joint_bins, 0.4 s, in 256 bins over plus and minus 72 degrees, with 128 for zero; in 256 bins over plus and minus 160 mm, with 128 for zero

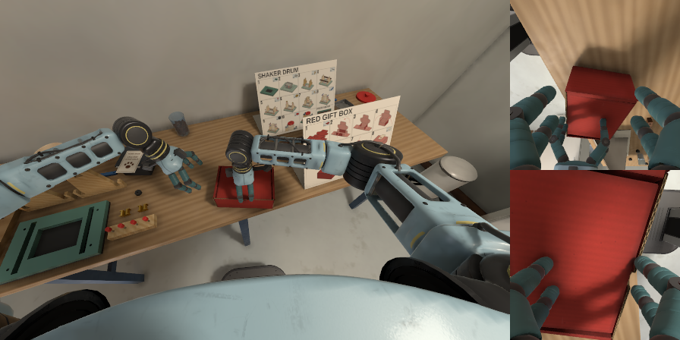R joints 66 15 -86 91 66 -87 -107, 424 7 97, 1 0 -100, -100 -5 -1, 86, tips 18 -52 131, 19 50 131, -19 50 131, -19 -50 131. L joints 71 61 -83 107 95 -68 -134, 448 175 159, -1 -39 -92, 100 4 -3, 83, tips 19 50 131, 19 -50 131, -19 -50 131, -19 50 131. Torso joints 814. Base. Head -5 56. Camera 124 -5 652, 55 -5 -83, -9 -100 0

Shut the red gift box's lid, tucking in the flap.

128 128 128 128 128 128 128 139 128 138 128 128 120 128 128 118 128 128 138 128 128 128 128 128 128 128 128 140 128 118 128 128 137 128 128 138 128 128 118 128 128 128 128 128 128 128
